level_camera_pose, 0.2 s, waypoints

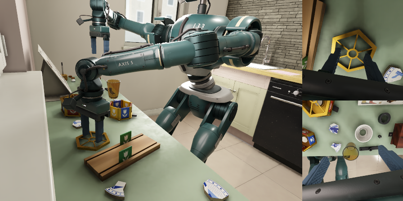R -239 106 909, 0 100 0, -67 0 74, 110. L -162 313 508, 0 100 -1, -83 0 56, 52. Base. Camera 339, 3 34 94, 100 -8 0
R440527477500600500433500574110 L459578377500600499417500556052 B500500500

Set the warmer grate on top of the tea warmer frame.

R440526477 L459581377499600499417500556038
